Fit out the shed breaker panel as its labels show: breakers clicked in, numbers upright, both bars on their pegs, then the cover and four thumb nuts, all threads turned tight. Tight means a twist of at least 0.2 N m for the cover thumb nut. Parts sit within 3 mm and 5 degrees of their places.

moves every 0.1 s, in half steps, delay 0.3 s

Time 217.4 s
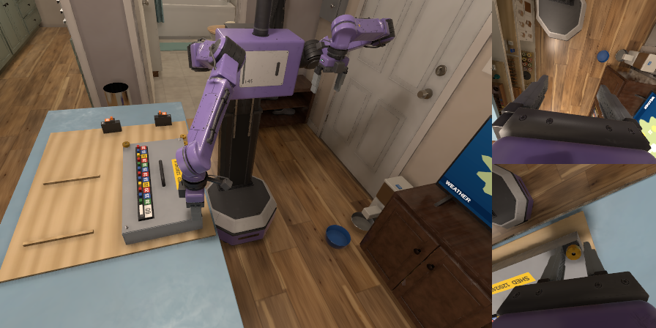C541 R479667375500600500523500403037e494572448 L589611489500600500595500531094e650567546

R500500500500352500500
R500500500500352500500e476488497
R500500500500352500500
R500500500500352500500
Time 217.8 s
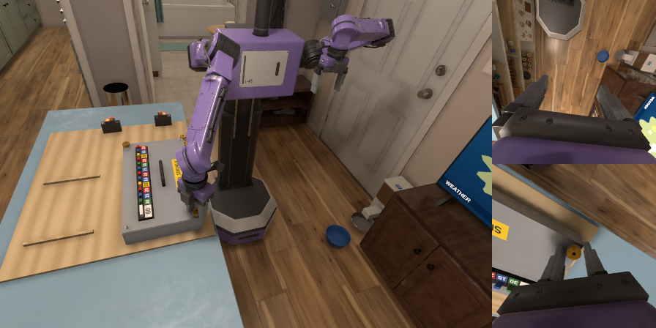C541 R479667375500600500590500457037e490570447 L589611489500600500595500531094e650567546

R500500500500354500500
R500500500500354500500
R500500500498354499500e470492497
R500498500498352499500
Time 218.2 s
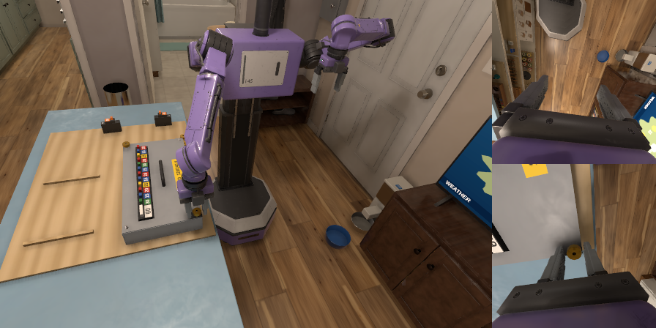C541 R479667375500600500590500544037e485568446 L589611489500600500595500531094e650567546

R500500500500352500500
R499500502500352500500
R500500500500352500500
R498500499500352500500
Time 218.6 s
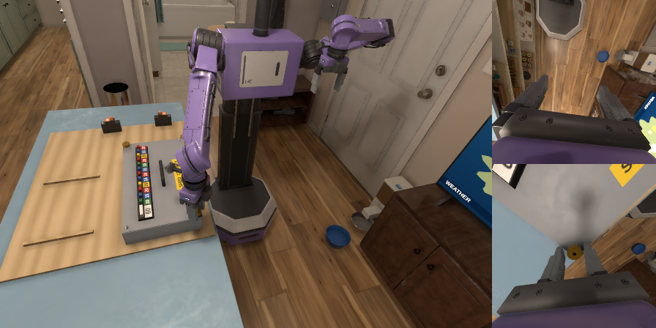C541 R479667375500600500522500598037e480566446 L589611489500600500595500531094e650567546

R500498500500352500500e461500496
R500500500498362499500
R500498500498404499500
R500500500500452500500
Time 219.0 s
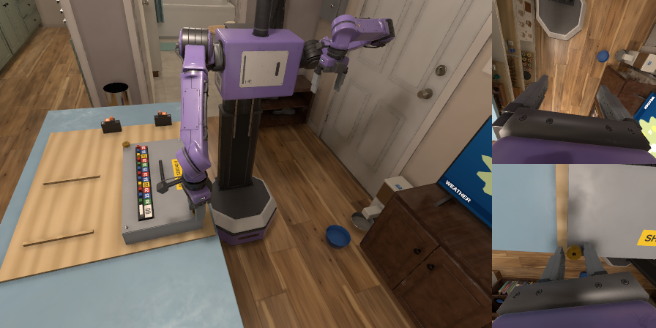C541 R479667375500600500437500578037e472566445 L589611489500600500595500531094e650567546

R500500500500486500500
hold
hold
R500500500500550500463
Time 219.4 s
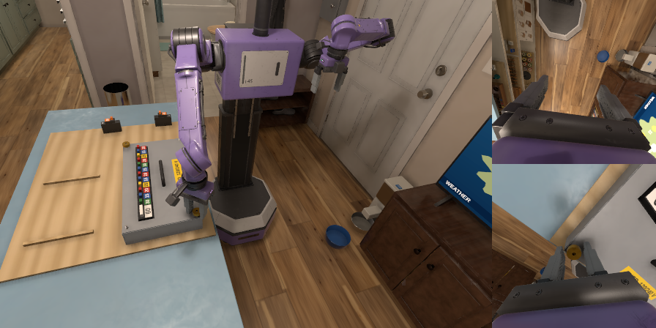C541 R479667375500600500406500534037e467566444 L589611489500600500595500531094e650567546

R499500502500600500500
R500500500500640500500
R500500500500648500500e549500505
R500500500500648500500
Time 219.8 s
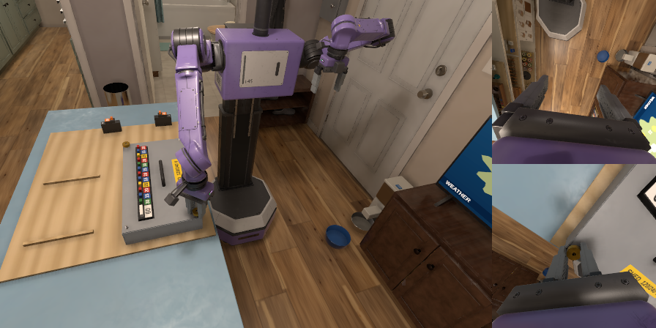C541 R479667375500600500412500547026e467566444 L589611489500600500595500531094e650567546

R500500500500648500500
R500500500500648500500
R500500500502648501500
R500500500500648500500
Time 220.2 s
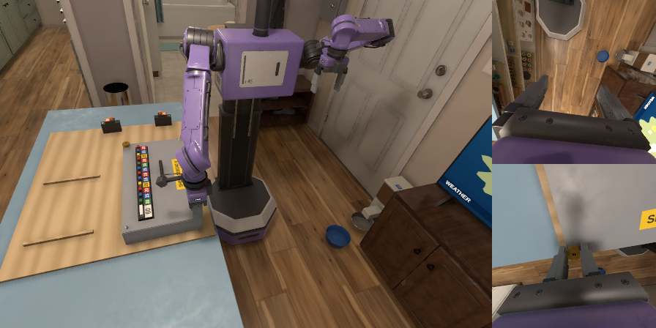C541 R479667375500600500481500598026e475565445 L589611489500600500595500531094e650567546

R500500500500648500500e539512502
R501500498500648500500
R501500498500648500500
R501500498500648500500
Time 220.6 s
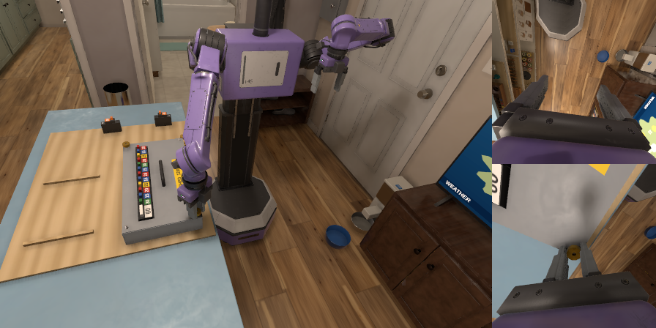C541 R479667376500600500565500576026e481566446 L589611489500600500595500531094e650567546

R501500498500648500500e527516500
R499500497501648498500
R499500497500648500500
R499500497500648500500e524516503
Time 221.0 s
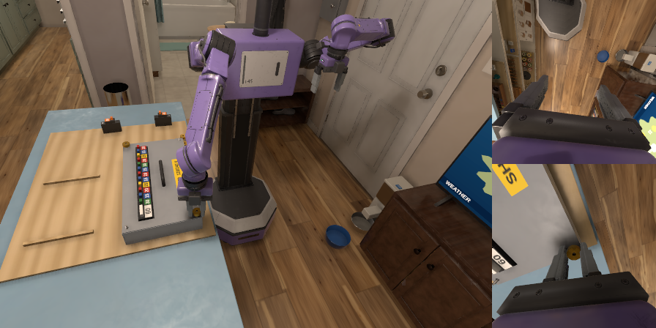C541 R479667376500600500600500497026e487568447 L589611489500600500595500531094e650567546

R499500497500648500500
R498500499500648500500
R498500499500648500500
R498500499500648500500e520514502
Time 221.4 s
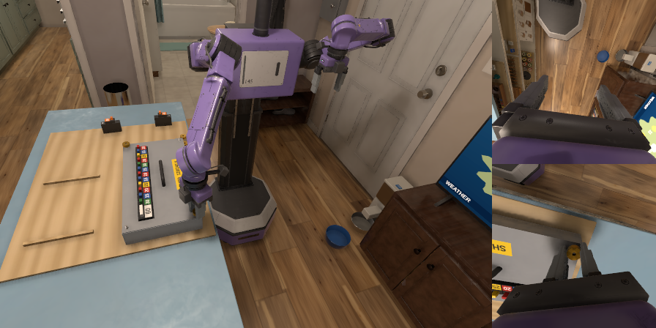C541 R479667376500600500560500420026e491571447 L589611489500600500595500531094e650567546

R498500499502644501500
R498500499502630501500
R498500499502602501500
R498500499500530500500
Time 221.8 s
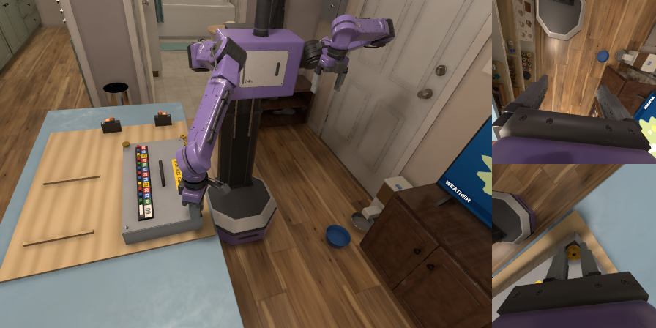C541 R479667375501600500475500403026e495573448 L589611489500600500595500531094e650567546

R498500499500454500511e498500499
R498500499500392500500
R500500500500364500500
R500500500500356500500
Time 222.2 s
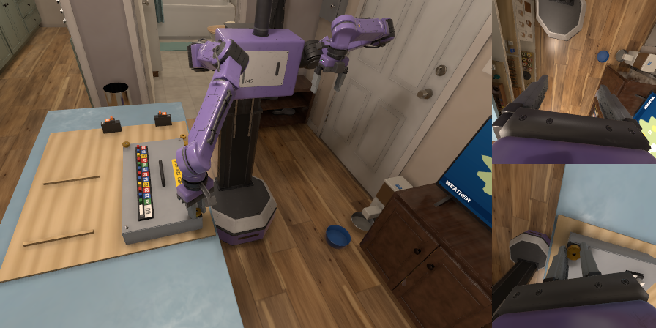C541 R479667375500600500433500426026e496574448 L589611489500600500595500531094e650567546

R501500503500354500500e486488498
R499500502500352500500
R500498500500352500500
R500498500500352500500
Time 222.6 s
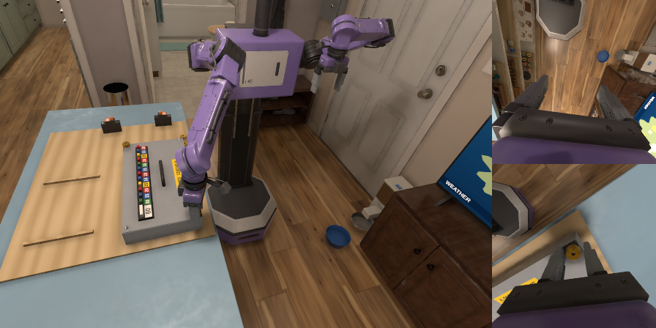C541 R479668375500600500506500400037e494573447 L589611489500600500595500531094e650567546

R500500500498352499500e480488498
R499500502500352500500
R500500500500352500500
R500498500500352500500
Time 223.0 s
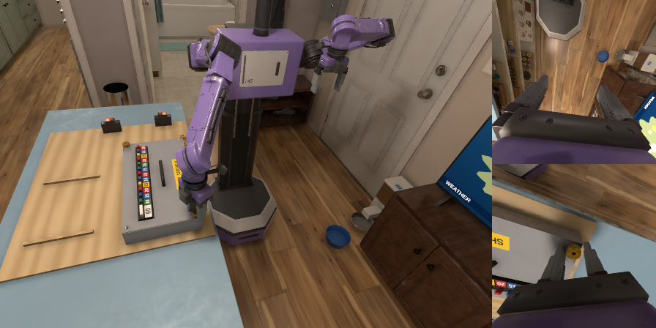C541 R479667375500600500582500442037e491571447 L589611489500600500595500531094e650567546

R500500500500352500500e475488498
R500500500498354499500
R499500502500354500500
R500500500500352500500
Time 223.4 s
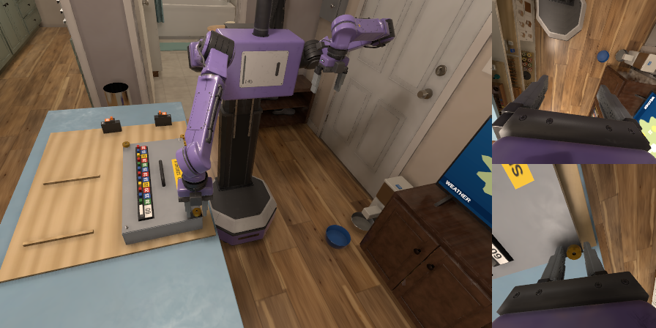C541 R479667375500600500596500528037e486569446 L589611489500600500595500531094e650567546

R500498500500352500500
R500500500500352500500e466494495
R500500500500352500500
R500500500500352500500
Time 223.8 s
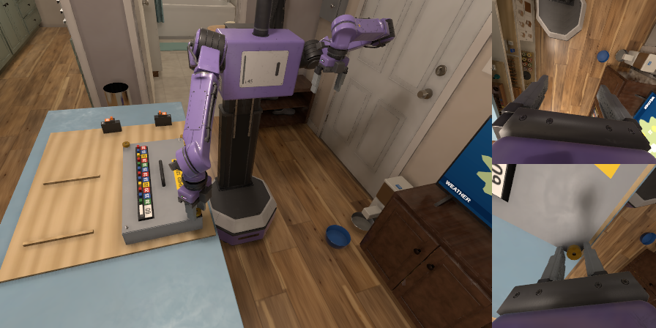C541 R479667375500600500538500592037e481567446 L589611489500600500595500531094e650567546

R500500500498354499500
R500498500498354499500
R500500500498362499500e461500498
R500498500500402500500
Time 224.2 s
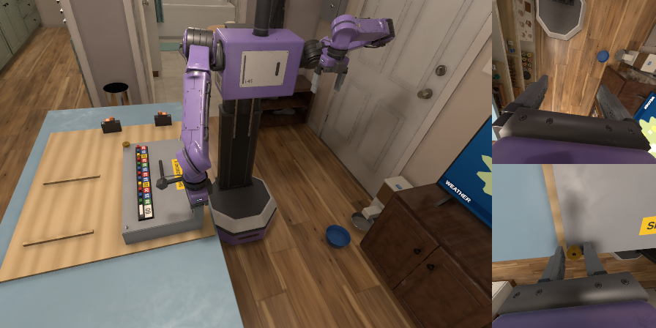C541 R479667375500600501452499587037e474566445 L589611489500600500595500531094e650567546

R500500500500450500500
hold
hold
hold
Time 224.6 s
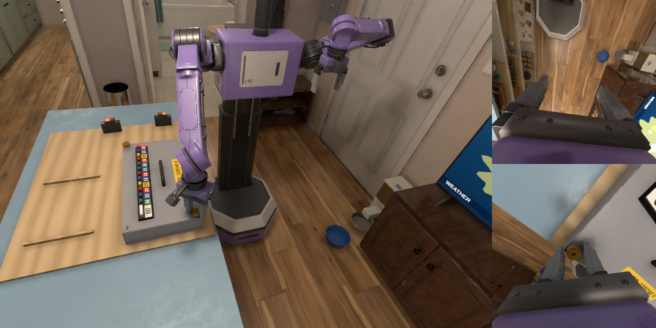C541 R479667375500600500405500532037e467566444 L589611489500600500595500531094e650567546

R499500502500550500463
R499500502500600500500
R499500502500640500500
R499500502502648501500
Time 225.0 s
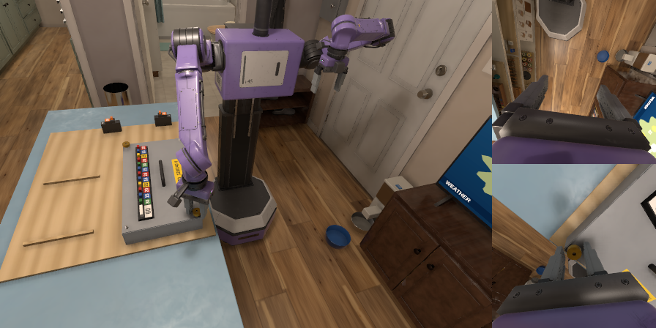C541 R479667375500600500405500530037e467566444 L589611489500600500595500531094e650567546

R499500502502648501500e547504504
R500500500502648501500
R500500500500648500500
R500500500500648500500
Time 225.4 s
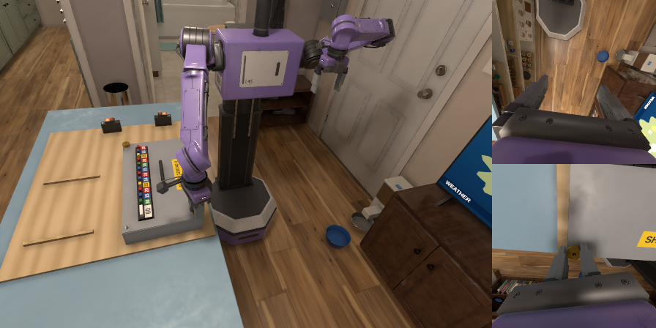C541 R479667375500600500455500589025e472565445 L589611489500600500595500531094e650567546

R500500500500648500500
R500500500502648501500e541512504
R500500500502648501500
R500500500502648501500
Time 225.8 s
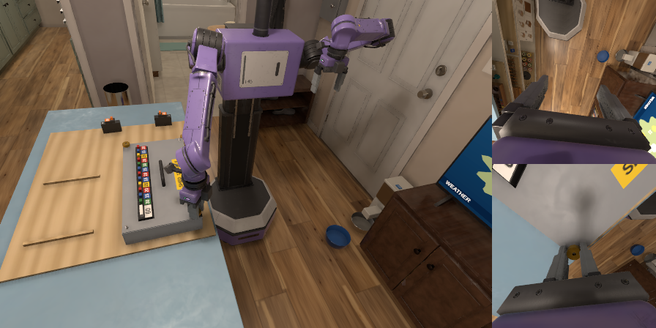C541 R479667375500600500542500591025e479566446 L589611489500600500595500531094e650567546

R498500499500648500500
R498500499500648500500
R498500499500648500500e530514505
R498500499500648500500
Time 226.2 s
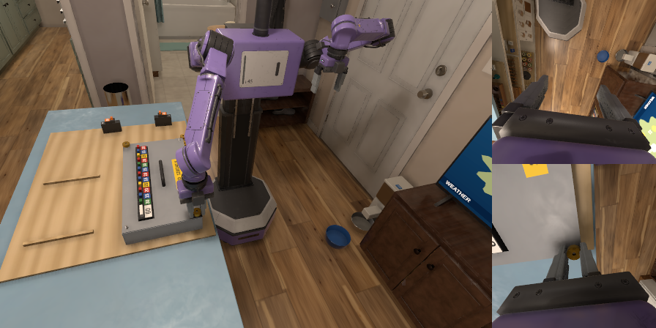C541 R479667376500600500597500524025e486568446 L589611489500600500595500531094e650567546

R498500499500648500500
R498500499500648500500
R498500499502648501500
R498500499502648501500e522518503
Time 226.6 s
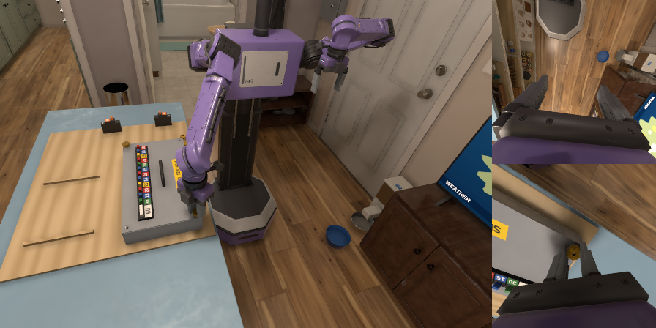C541 R479668376501600500579500439025e491570447 L589611489500600500595500531094e650567546

R498500499502648501500
R500500500499644502500
R500500500499630502500
R500500500500602500500
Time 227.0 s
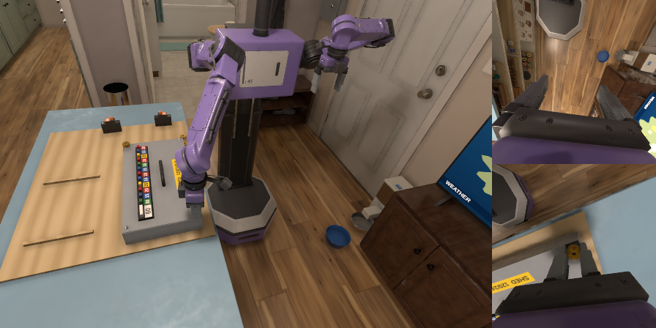C541 R479668375501600500502500400025e494572447 L589611489500600500595500531094e650567546

R498500499500530500500
R498500499500454500513e498500499
R498500499500392500500
R498500499500366500500
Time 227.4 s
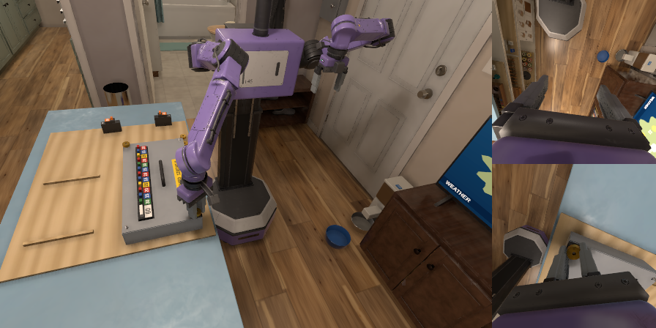C541 R479668375500600500434500425024e496574448 L589611489500600500595500531094e650567546

R500500500500356500500
R502500501500352500500e486490498
R502500501500352500500
R500500500500352500500
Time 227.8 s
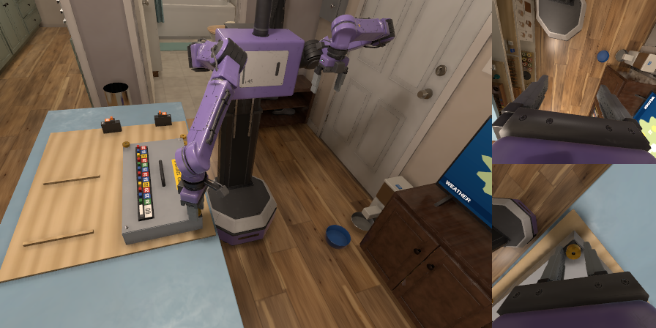C541 R479668375500600500488500401037e495573448 L589611489500600500595500531094e650567546

R500500500498352499500
R500500500498352499500e480486498
R499500502500352500500
R499498502500352500500
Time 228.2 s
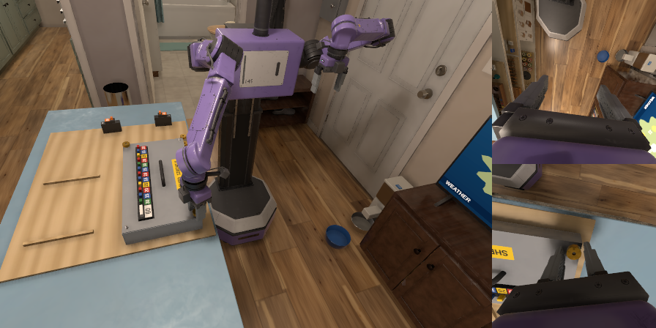C541 R479668375500600500570500429037e492571447 L589611489500600500595500531094e650567546

R500500500500352500500e474490496
R500500500500352500500
R500500500500354500500
R500498500500354500500
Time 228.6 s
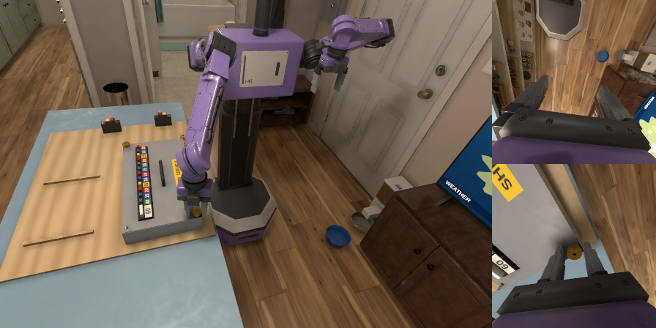C541 R479668375500600500599500511037e488569446 L589611489500600500595500531094e650567546

R500500500500354500500e467490498
R500500500498352499500
R500500500498352499500
R500498500500352500500
